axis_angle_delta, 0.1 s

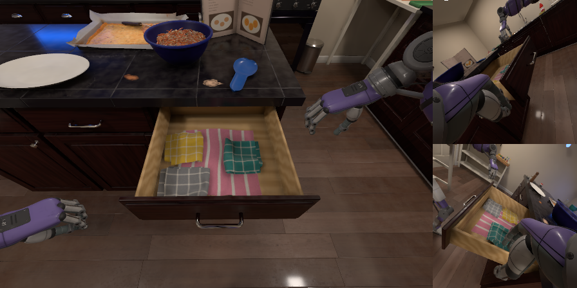R 486 -293 967, 0 -4 -100, 16 99 -4, 48, tips 15 15 125, 21 77 126, 4 78 126, -13 78 122. L 269 328 866, 17 -19 -97, -62 74 -25, 0, tips 15 -45 123, 22 -52 126, 4 -50 124, -13 -51 122. Base. Head 0 52. Camera 158 0 1319, 62 0 -78, 0 -100 0

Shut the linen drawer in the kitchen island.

right position: -0.6 -2.1 0.9; rotation: 0.02 -0.02 -1.00 2.4; gripper: 4.7; thumb: 0.0 0.0 0.0; index: 0.0 0.0 0.0; middle: 0.0 0.0 0.0; ring: 0.0 0.0 0.0
left position: -1.7 -1.4 -1.9; rotation: -0.50 -0.42 0.75 6.9; gripper: 0.0; thumb: 0.0 0.0 -0.1; index: -0.2 0.3 -0.1; middle: 0.0 0.0 0.0; ring: 0.0 0.0 0.0
base: 0.0 0.0 0.0
